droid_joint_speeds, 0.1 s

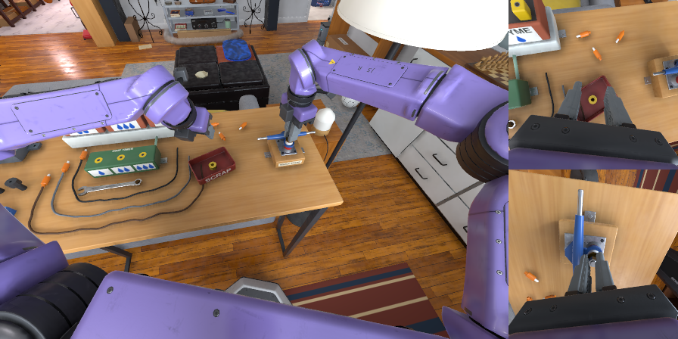R joints 119 11 63 72 95 96 75, 577 -6 103, 0 0 -100, -79 -61 0, 13. L joints 134 64 64 128 58 91 36, 500 242 144, 50 0 -86, -1 -100 0, 40. Torso joints 735. Base. Head 10 54. Camera 143 43 515, 57 8 -82, 17 -99 2

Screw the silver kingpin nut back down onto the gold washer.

[0.01, 0.00, -0.02, 0.01, 0.01, -0.01, 1.96, 1.00, 0.00, 0.00, 0.00, 0.00, 0.00, 0.00, 0.00, 0.58, 0.000, 0.000, 0.000, 0.00, 0.00, 0.00]
